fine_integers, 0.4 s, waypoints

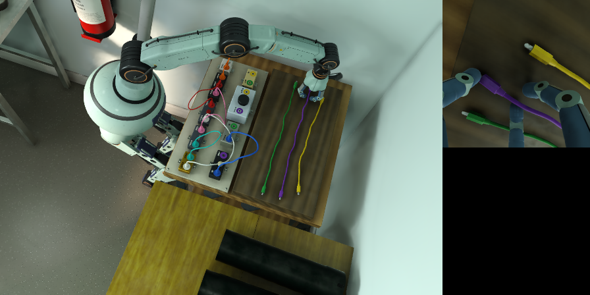R 607 206 842, 0 2 -100, -5 -100 -2, 45, tips 0 -56 147, 15 9 147, -15 9 146. Base. Camera 440 -784 2196, -7 43 -90, 95 31 8
60709,20635,84157,-31211,713,-21,4476,0,-5616,14650,1534,875,14668,-1486,889,14644,0,0,0

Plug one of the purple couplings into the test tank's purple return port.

60709,20635,83957,-31225,710,-27,4168,0,-5737,14746,1211,675,14662,-1186,689,14644,16,12,0
